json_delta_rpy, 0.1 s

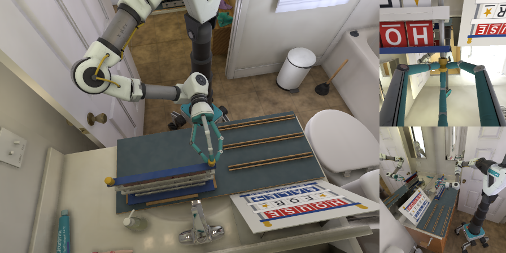R 504 -432 311, 84 -53 -10, 50 69 52, 15, tips 0 -13 197, 11 8 198, -12 8 198. Base. Camera 639 -606 945, -38 28 -88, 66 75 -5

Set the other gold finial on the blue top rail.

{"arm": {"position": {"x": -0.1, "y": 0.1, "z": -3.1}, "grip": 0.21}}
